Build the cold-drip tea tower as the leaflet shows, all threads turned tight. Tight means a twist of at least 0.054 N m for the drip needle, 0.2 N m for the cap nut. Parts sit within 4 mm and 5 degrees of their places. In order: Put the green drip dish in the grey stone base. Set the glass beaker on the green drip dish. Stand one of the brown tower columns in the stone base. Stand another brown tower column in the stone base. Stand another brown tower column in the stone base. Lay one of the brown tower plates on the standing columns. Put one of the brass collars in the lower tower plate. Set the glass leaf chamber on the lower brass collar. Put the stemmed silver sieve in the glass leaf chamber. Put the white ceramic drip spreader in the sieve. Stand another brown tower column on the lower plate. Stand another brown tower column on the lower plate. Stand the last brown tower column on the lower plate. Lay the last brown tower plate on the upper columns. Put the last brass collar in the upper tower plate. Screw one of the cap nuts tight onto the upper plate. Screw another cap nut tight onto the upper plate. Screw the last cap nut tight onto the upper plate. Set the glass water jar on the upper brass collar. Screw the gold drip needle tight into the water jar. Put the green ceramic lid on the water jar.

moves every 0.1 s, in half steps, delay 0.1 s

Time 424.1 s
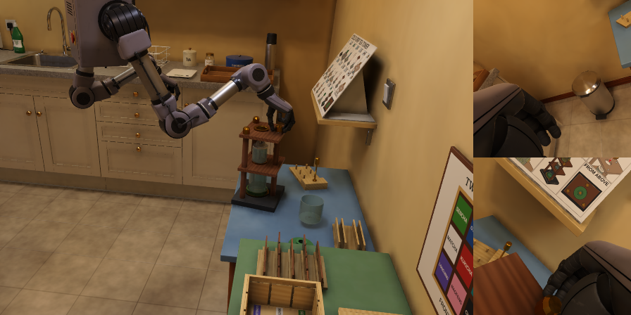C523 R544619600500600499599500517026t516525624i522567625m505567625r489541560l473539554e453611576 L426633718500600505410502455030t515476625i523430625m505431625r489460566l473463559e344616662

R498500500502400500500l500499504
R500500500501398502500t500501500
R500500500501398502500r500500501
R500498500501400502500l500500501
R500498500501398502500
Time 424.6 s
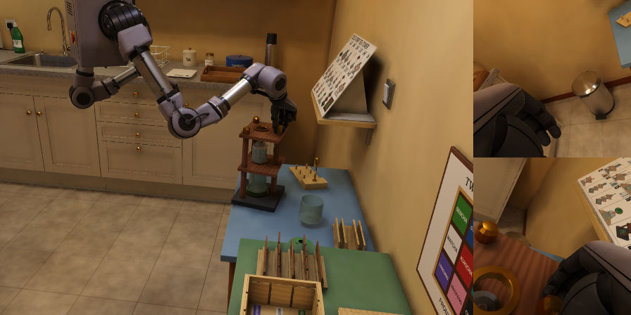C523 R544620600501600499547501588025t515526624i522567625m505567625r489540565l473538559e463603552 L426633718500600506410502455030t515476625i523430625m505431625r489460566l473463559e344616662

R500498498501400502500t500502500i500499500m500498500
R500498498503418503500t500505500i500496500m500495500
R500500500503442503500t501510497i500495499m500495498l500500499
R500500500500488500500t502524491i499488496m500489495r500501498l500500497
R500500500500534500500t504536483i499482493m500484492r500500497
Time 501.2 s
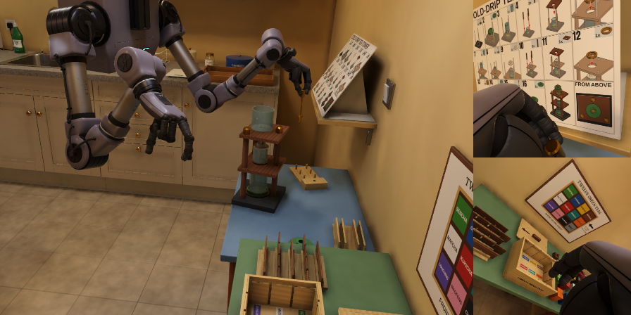C523 R464591469494595470590492457089t515495624i525599625m505599625r489540566l473538559e401612510 L567588620521596483425505434010t515465624i522440625m505440625r488457556l472460551e481600622

L551420443498466501500
L548416448498466500500
L542418457499468498500
L533428467499474498500
L520448476499482498500
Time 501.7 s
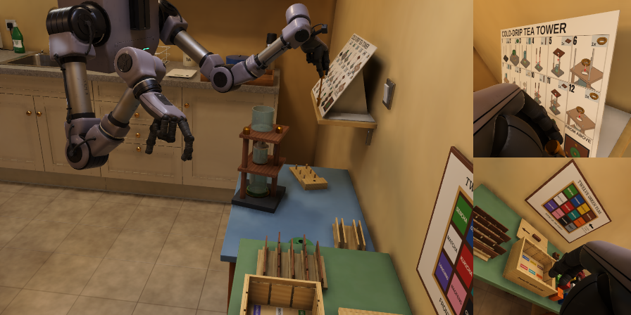C523 R464591469494595470590492457089t515495624i525599625m505599625r489540566l473538559e401612510 L580566606525596489450504414010t515465624i522440625m505440625r488457556l472460551e496575604

L509472488500490498500
L503492497
hold
hold
hold
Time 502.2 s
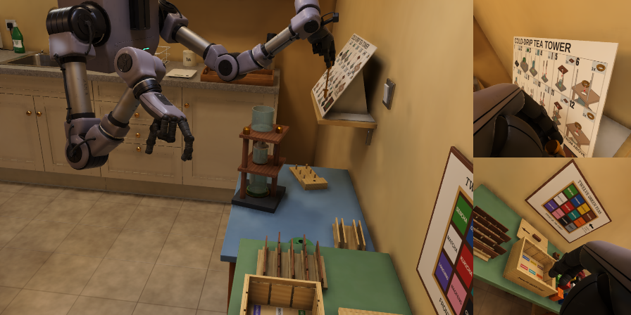C523 R464591469494595470590492457089t515495624i525599625m505599625r489540566l473538559e401612510 L582559603527596492457504410010t515465624i522440625m505440625r488457556l472460551e499566601

B499495504
B498487511
B496477519
L499500498 B494468526
B493459534
B493452539
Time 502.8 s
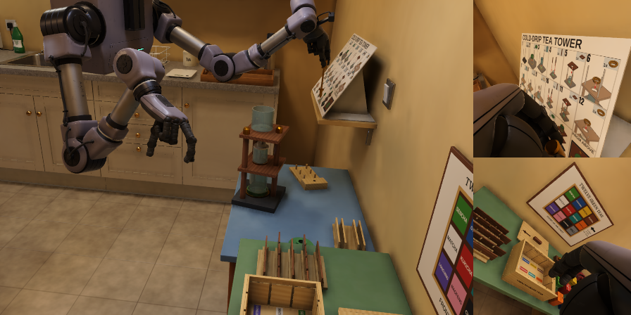C523 R465592465496595470592492462089t515495624i525599625m505599625r489540566l473538559e401612503 L577559605527596493462504408010t515465624i522440625m505440625r488457556l472460551e494566599

B492446545
B491441549
B491435553
B490431556
B490431557
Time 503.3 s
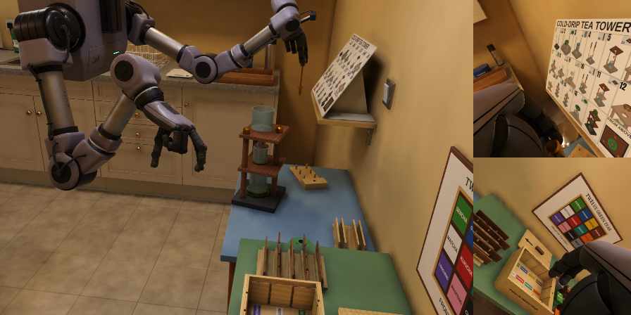C523 R472592452501595470597492478089t515495624i525599625m505599625r489540566l473538559e402612478 L558559608528596498478504403010t515465624i522440625m505440625r488457556l472460551e477566588

B490430558
B491431557
B491433555
B491438552
B492441549
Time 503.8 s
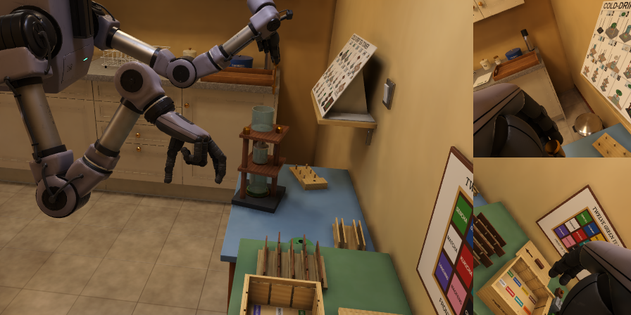C523 R483591437507595470600492498089t515495624i525599625m505599625r489540566l473538559e409612448 L535559608528596503499504400010t515465624i522440625m505440625r488457556l472460551e460566572

B492448543
B493455537
B494464530
B495472524
B497481516
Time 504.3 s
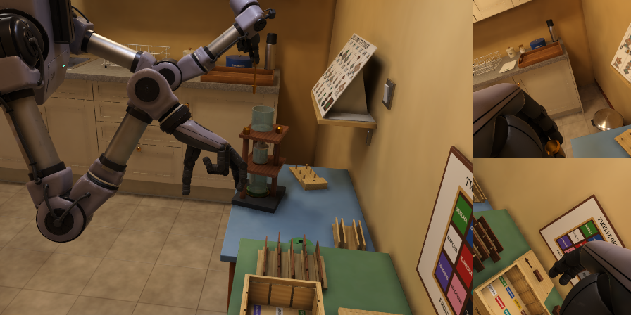C523 R493592428512595472599492514089t515495624i525599625m505599625r489540566l473538559e418612428 L518559605527596508514504401010t515465624i522440625m505440625r488457556l472460551e450566558

B498490508
hold
hold
hold
hold
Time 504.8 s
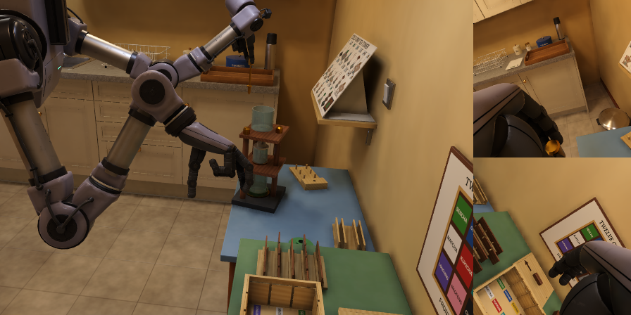C523 R495592427513595472598492517089t515495624i525599625m505599625r489540566l473538559e420612424 L515559604527596509517504402010t515465624i522440625m505440625r488457556l472460551e448566555

hold
L523504491
L545510484500502500500
L564524491
L565542506500502500500t503484495i499510497
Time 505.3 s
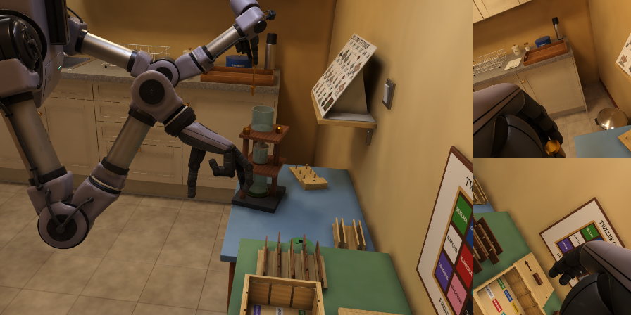C523 R495591427513595472598492517089t515495624i525599625m505599625r489540566l473538559e420612424 L520560603527596508517504401010t515465624i522440625m505440625r488457556l472460551e449564554

L545562509498502500500
L517576504
L500582500
L498580500
L500562500
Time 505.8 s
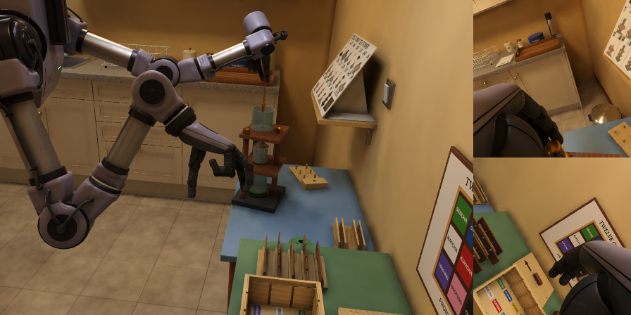C523 R495592427513595472598492517089t515495624i525599625m505599625r489540566l473538559e420612424 L529577603526596507516503401010t516466624i522440625m505441625r488457556l472460551e448565554

L500546500
L500524500
hold
hold
hold
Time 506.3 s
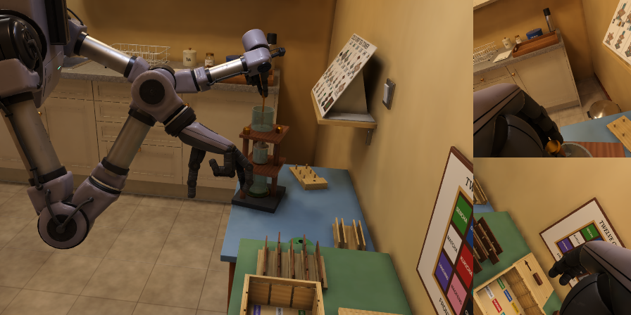C523 R495591427513595472598492517089t515495624i525599625m505599625r489540566l473538559e420612424 L529587603527596507516503401010t516466624i522440625m505441625r488457556l472460551e446570554

Lt501483494m500507497
L502502500
L501508502
L501514502
L500516502
L500516502
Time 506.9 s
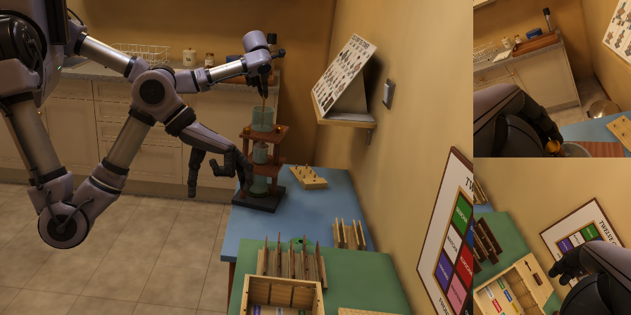C523 R495592427513595472598492517089t515495624i525599625m505599625r489540566l473538559e420612424 L529589604527596507516503401010t515466624i522440625m505441625r488457556l472460551e446571554

L500516500
L500512500
hold
hold
hold
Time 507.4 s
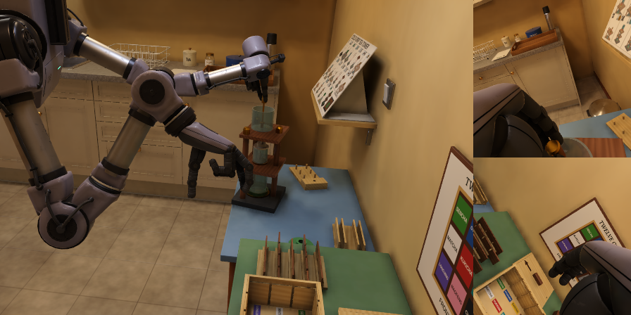C523 R495591427513595472598492517089t515495624i525599625m505599625r489540566l473538559e420612424 L529592604527596507516503401010t515466624i522440625m505441625r488457556l472460551e445572554

L500508500
L500514502
L500518502
L500514502
L500510500
hold
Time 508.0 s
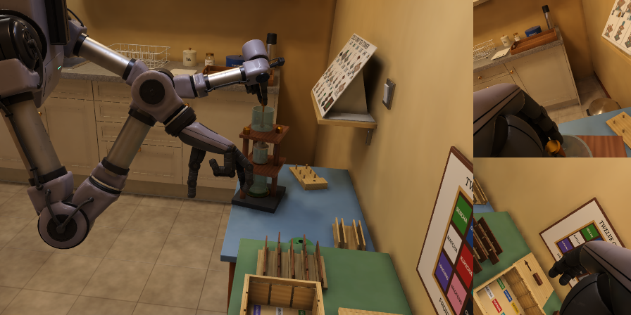C523 R495591427513595472598492517089t515495624i525599625m505599625r489540566l473538559e420612424 L529596604527596507516503401010t515466624i522440625m505441625r488457556l472460551e444573554

hold
Lt501491497i500505498m500504498
Lt500501500i500501500m500501500
Li500499500m500499500
L500502500
Lt500501500i500499500m500499500
Li500499500m500499500
Lt500505500i501495500m500495500
Lm500494500r500502505l500501504
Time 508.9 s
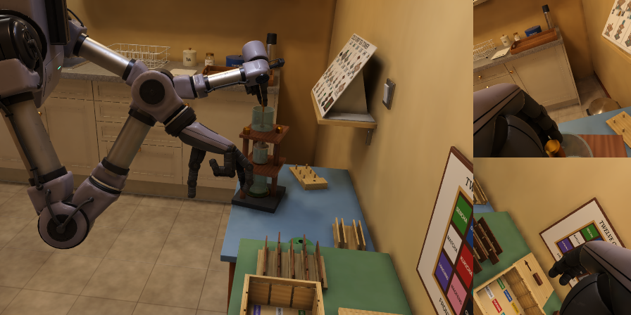C523 R495592427513595472598492517089t515495624i525599625m505599625r489540566l473538559e420612424 L529596604527596507516503401015t515468624i522438626m505438626r488457556l472460551e444574554

Lt500503500m500496500r500501505l501502506
Li500499500m500499500r500501505l501502507
L500500500501504504500r500501505
L502498500500510510500r500501505l500500503
L504498501498514516500
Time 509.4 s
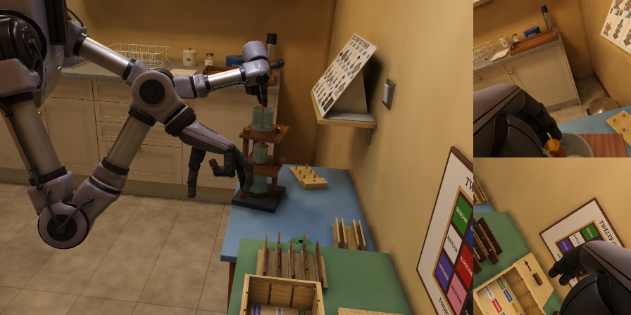C523 R495592427513595472598492517089t515495624i525599625m505599625r489540566l473538559e420612424 L529596604525597507513504401023t515472624i522434626m505434626r489459563l473462558e444573554

L504498501497516520500l500500501
L504498501495518521500
L504498501494520523500
L504498501497518522500
L504498501498514516500
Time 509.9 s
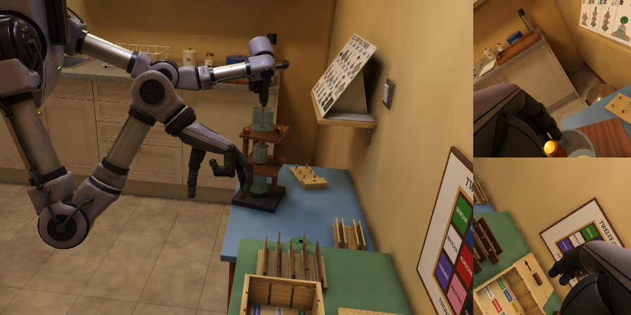C523 R495591427513595472598492517089t515495624i525599625m505599625r489540566l473538559e420612424 L529596604507600501497501400023t515472624i522434626m505434626r489460566l473462559e448566557

L502500500498510510500
hold
L500500500500502502500
hold
hold
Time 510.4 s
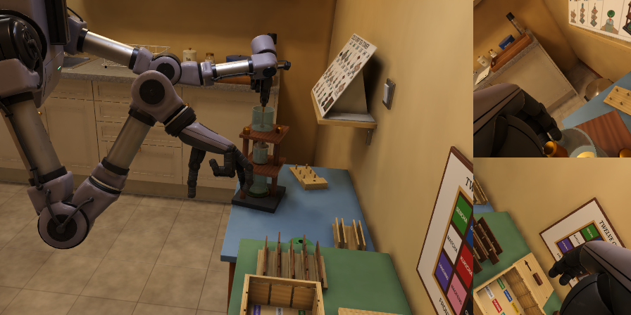C523 R495592427513595472598492517089t515495624i525599625m505599625r489540566l473538559e420612424 L529596604500600500490500400023t515472624i522434626m505434626r489460566l473462559e449562558

L500498500500496500500t500496500i500505500m500504500
Lt500495500i499506500m500506500
L502500500500516500500t500495500i499506500
L502502500500544500500t500495500i500504500m500505500
L500504500500574500500t501490497i500506498m500505498
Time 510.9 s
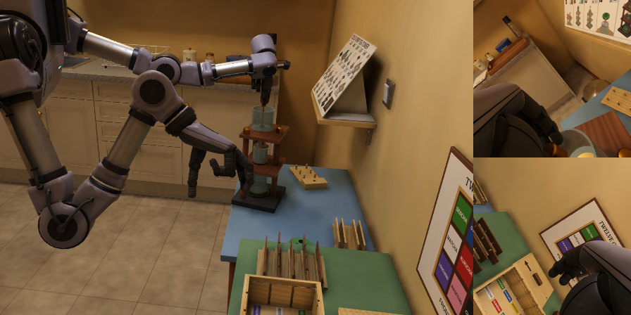C523 R495591427513595472598492517089t515495624i525599625m505599625r489540566l473538559e420612424 L530596604500600500483500401013t515468625i522440626m505439626r489460566l473462559e449563558

L498504500500594500500t502478491i499511495m500510494r500500497l500500498
L498504500500600498500t503472488i499513494m500513493
L500502500500602498500t502477490i499511495m500511494r500500497l500500497
L500502502500604500500t502474489i499512496m500513494r500500497
L500502502498604500500t502474488i499512495l500500498
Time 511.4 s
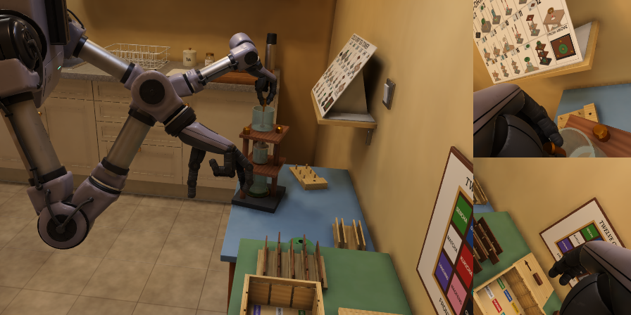C523 R495591427513595472598492517089t515495624i525599625m505599625r489540566l473538559e420612424 L530596604500600501413500450008t516465624i521443624m505440625r489460562l473462557e440579563

L500502502498604500500r500500497l500500498
L500504502498604500500t502475489i499512495r500499497l500500498
L500504500498606501500
L498504500498600501500t501482493i499508497m500510496l500500499
L498504501498580500500t500494498i500503499m500503499r500501501
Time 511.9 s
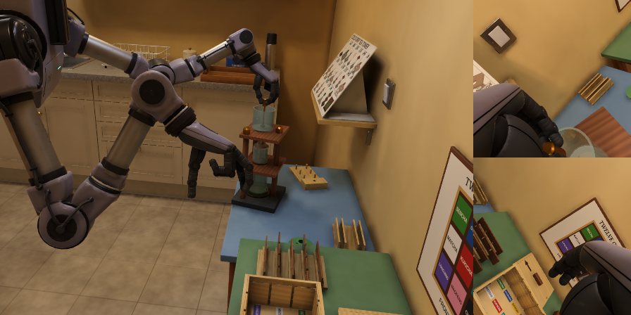C523 R495592427513595472598492517089t515495624i525599625m505599625r489540566l473538559e420612424 L530596604500600501406499534008t516465623i521443624m505440625r488459558l473462554e440572579

L500504502498560500500t500500499i500499500m500499500l500500501
L498504500498524501500t500501500
L499502498498482501500i500499500m500499500
L499504498498446501500i500499500m500499500
L500502498500420500500t500500499i500498500m500498500
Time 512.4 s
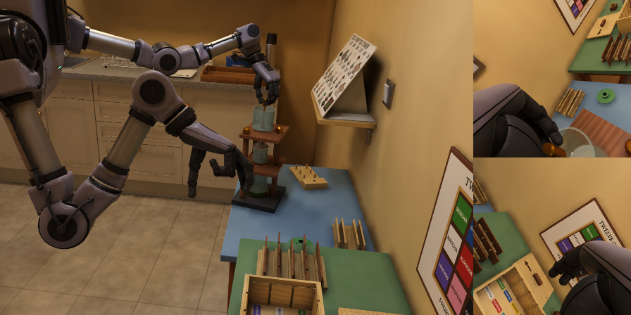C523 R495592427513595472598492517089t515495624i525599625m505599625r489540566l473538559e420612424 L529596604500600500421500561013t516468624i522441625m505438625r489460559l473462555e444559583

L500500498500400500500m500499500
L500498498500394500500
L502496499500394500500t500499500
L502496500500396498500
L502498500500394498500t500501501i500499500m500501500r500500507l500500504
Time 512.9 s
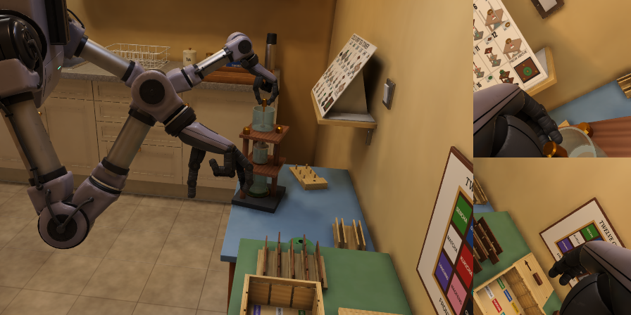C523 R495591427513595472598492517089t515495624i525599625m505599625r489540566l473538559e420612424 L529596604500600500403499477015t516468623i522439625m505437625r489460559l473462555e438579571

L502498499500394500500t500496500i500502500m500503499r500500505l500500503
L502496499502396500500t500492498i500504499m500505498r500499500l500499499
L502496500502396500500t500494498m500503499r500500497
L502496500502402500500t502486496i499507498m500506498r500500497
L502494500502422500500t504474489i499514495m500513494r500500497l500499498
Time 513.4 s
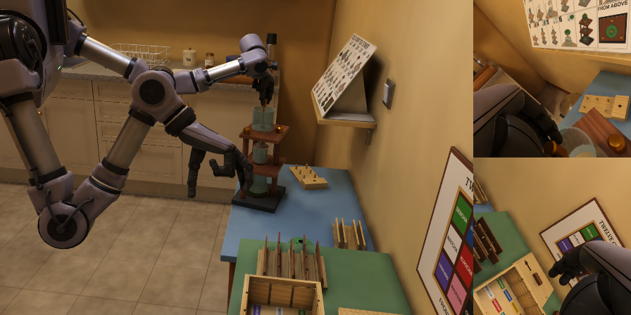C523 R495591427513595472598492517089t515495624i525599625m505599625r489540566l473538559e420612424 L529596604500600499455499411012t515466623i522440625m505440624r489459562l473462555e444573559

L500494500502456500500t505464481i498519492m500517491l500499498
L500496500502508500500m500517491r500499497l500499498
L500498500502552500500t505465481i498521491m500519490l500499498
L500500500500582500500t505466482r500499498l500499498
L500500500500600500500t505467483i498520491m500519490r500499498
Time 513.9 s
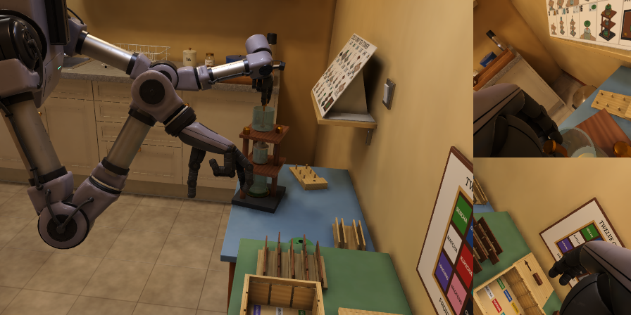C523 R495591427513595472598492517089t515495624i525599625m505599625r489540566l473538559e420612424 L530596604500600500465500406008t515464623i522440625m505440624r488459558l472460552e447568558

L500500500500606500500t505469484i498519492m500518491
L498500500500604500500t505471486i499517493m500516492r500499499
L500502500498604500500t504473488m500515493
L500502500498606500500t504474489i499516494
L500502500498606500500t503475489i499515494m500513494
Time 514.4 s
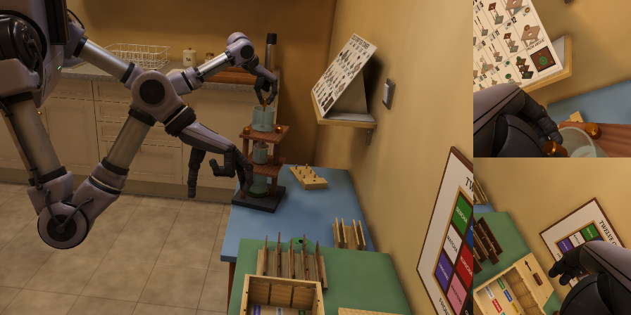C523 R495591427513595472598492517089t515495624i525599625m505599625r489540566l473538559e420612424 L530596604500600501404500474009t515464623i522441625m505441624r488457556l472460551e439580567

L498504501498606500500t503476489
L498504501498604501500t503477490i499513495m500511495
L498504500498594501500t501487495i499508497m500506497
L500502500496572501500t500499500i500501500m500501500
L498502500498548501500t499500500i500499500m500499500
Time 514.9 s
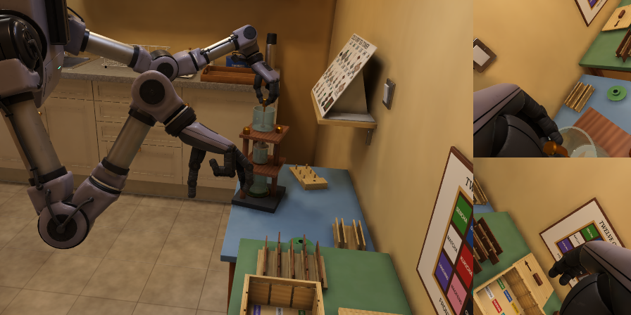C523 R495592427513595472598492517089t515495624i525599625m505599625r489540566l473538559e420612424 L529596604500600501420500560010t516466623i522441625m505441624r488457556l472460551e442565582

L498502500498506500500t499500500
L499504498500468500500t500500499i500499500m500498500
L499504498500436502500i500499500
L502500499500410500500t501501500i500498500m500498500
L500498498500398500500
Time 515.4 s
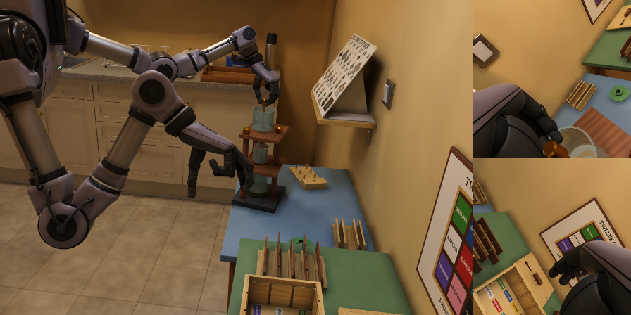C523 R495591427513595472598492517089t515495624i525599625m505599625r489540566l473538559e420612424 L529596604499600500410499544015t515468623i522438625m505439625r488457556l472460551e442566582

L500498498498394500500
L502498500500394498500i500501500
L502498500500392500500t499500500i500501500r500502504l500502503
L500498498500392500500
L502496499502392500500l500501503
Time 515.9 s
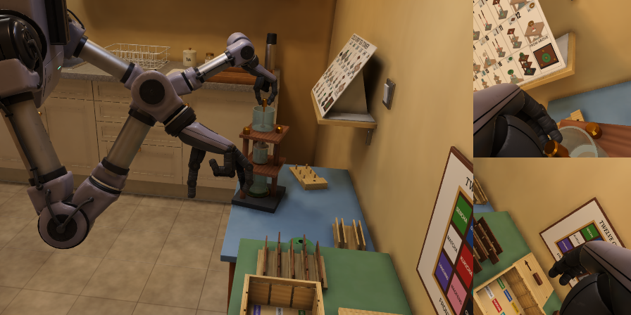C523 R495592427513595472598492517089t515495624i525599625m505599625r489540566l473538559e420612424 L529596604500600499413499451016t516469623i522438625m505438625r488458558l472461553e439580567

L502496499504396501500i500499500
L502496500502396500500t500501501i500500501m500500501r500501507l500501506
L500496500502410500500t500498501i500504500m500503501
L500496500502430500500t500497501m500504501l500501504
L500498500502476500500t500495500m500504500
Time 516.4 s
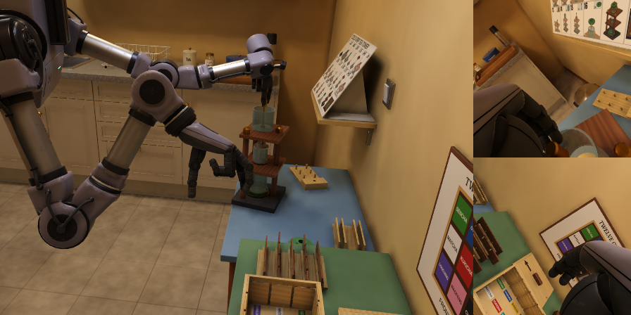C523 R495591427513595472598492517089t515495624i525599625m505599625r489540566l473538559e420612424 L530595604500600499482499402015t515469624i522439626m505439626r489460566l473462559e447567558

L500500500502526500500t501489496i500506498m500504497r500500499l500500499
L498502500500566500500t503477491i499511496m500510494r500500497l500500497
L498502500500590500500t502480492m500509495
L500502502500602500500t502478492i499512496m500510496r500500497l500500497
L500502500500604500500t503474489i499515494m500512494r500500497l500500498
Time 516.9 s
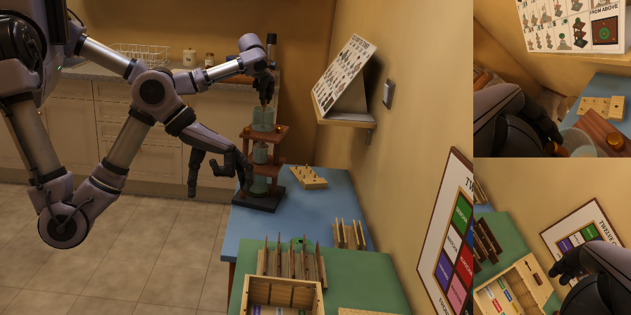C523 R495591427513595472598492517089t515495624i525599625m505599625r489540566l473538559e420612424 L529596604500600500442500419010t515466624i522441625m505441624r489460563l473462557e444574559

L500502500500604500500t503473488l500500498
L500502500498604500500t503474489i499513495m500511495r500500497l500500498
L500504500498606500500t503476490m500510495l500499498
L500504502498604500500t503477490i499512495r500499497l500499498
L498504500498604500500t503478492m500509496l500499498
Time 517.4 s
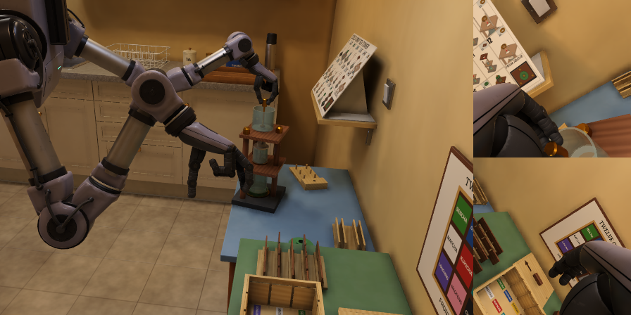C523 R495592427513595473598492517089t515495624i525599625m505599625r489540566l473538559e420612424 L530596604500600501400500501009t515466624i521442625m505442624r489460559l473462554e438578572

L498506501498604500500t502482494i499509497m500507497
L498504501498586500500t501492498i500504499m500503499l500501500
L500504500498564501500t499500500i500500501m500499500r500501501l500500501
L498504500498542501500t500501500i500499500l500500501
Lm500499500
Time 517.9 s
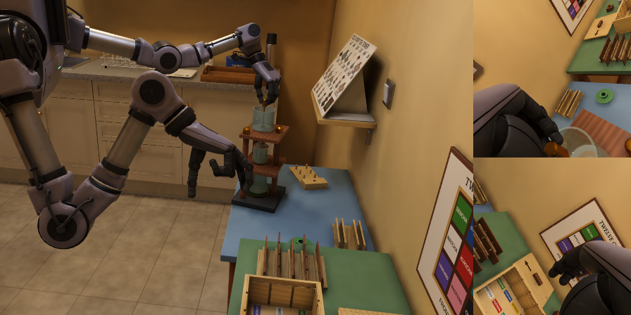C523 R495592427513595472598492517089t515495624i525599625m505599625r489540566l473538559e420612424 L530596604500600501428500570012t515468624i522440626m505441624r488460558l473462553e444558583

Lt500500499i500499499m500499500
Lt500501500i500498500m500497500
Lt500503500i500497500m500496500
L500500498500490500500t500501500i500499500m500498500
L500500498500472500500r500500503l500501502
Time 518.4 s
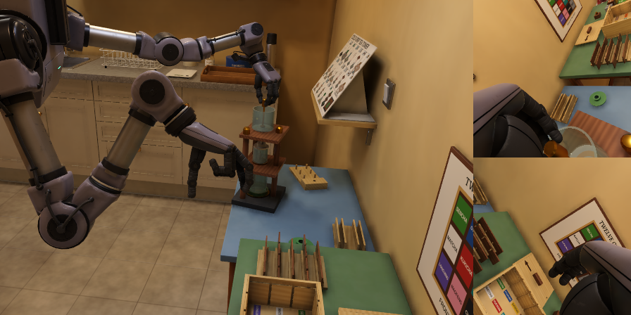C523 R495591427513595472598492517089t515495624i525599625m505599625r489540566l473538559e420612424 L529596604500600500431500572018t515470624i522437625m505437625r489460559l473461553e446551584

L500502498500452500500i500499500r500500505l500501504
L500500498500428500500i500499500m500499500r500500505l500501505
L500498498500406500500r500500504
L500498498500398500500t500500501m500499501l500500502
L502498499500396500500r500500502l500500501
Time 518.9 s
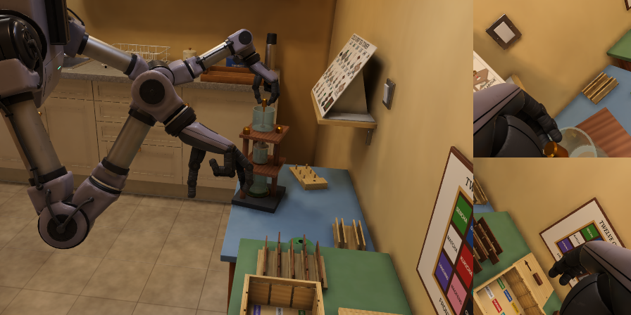C523 R495591427513595472598492517089t515495624i525599625m505599625r489540566l473538559e420612424 L529596604500600500402500519018t515470624i522436625m505436625r489460565l473463558e439573579

L502498500500398500500
L502498500500396500500
L502500500502398500500
L502498499504396501500
L502498499504396501500
